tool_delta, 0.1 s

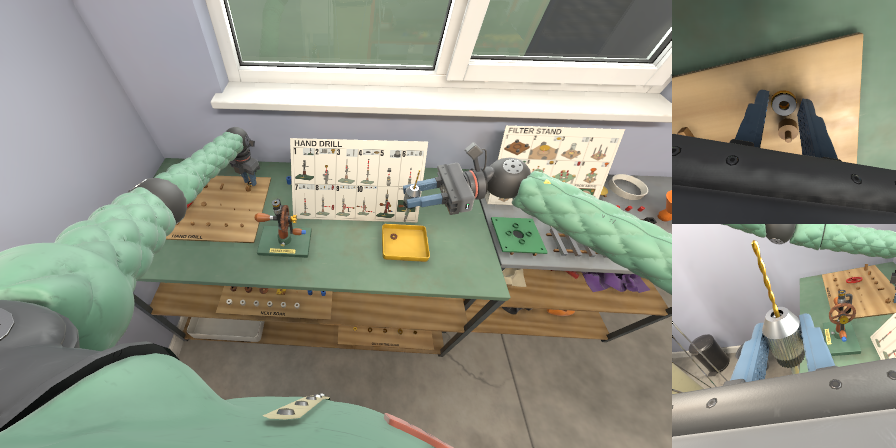R 168 489 458, -98 20 -6, -6 -1 100, 32. L -363 869 900, 1 100 -1, 88 -1 -48, 31. Base. Camera 897, 0 79 61, 100 0 0

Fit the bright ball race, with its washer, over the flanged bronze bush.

R501499500500500500468 L500499505500500500489
